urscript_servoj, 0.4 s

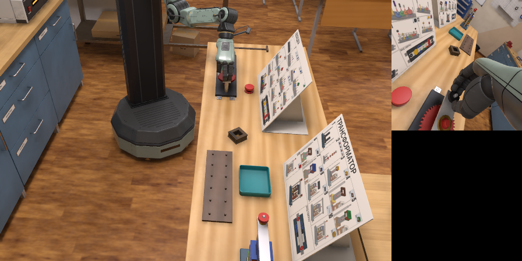R joints -17 29 83 -27 -86 46, 730 111 100, 0 1 -100, 84 -55 0, 17, tips 11 36 147, 30 73 148, 10 73 151, -14 52 67. Torso joints 681. Base. Camera 1962 -674 1053, -67 34 -66, 44 90 2
servoj([-0.2918, 0.5042, 1.4453, -0.4762, -1.5049, 0.7971])
rq_move(217)
set_thumb([0.011, 0.036, 0.147])
set_index([0.030, 0.073, 0.148])
set_middle([0.010, 0.073, 0.151])
set_ring([-0.014, 0.052, 0.067])
set_torso([0.681])
set_base([0.000, 0.000, 0.0000])

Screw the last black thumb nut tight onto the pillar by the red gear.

servoj([-0.3192, 0.5422, 1.3763, -0.5594, -1.5701, 0.9711])
rq_move(255)
set_thumb([0.030, 0.067, 0.136])
set_index([0.029, 0.065, 0.145])
set_middle([0.007, 0.052, 0.141])
set_base([0.000, 0.000, 0.0002])
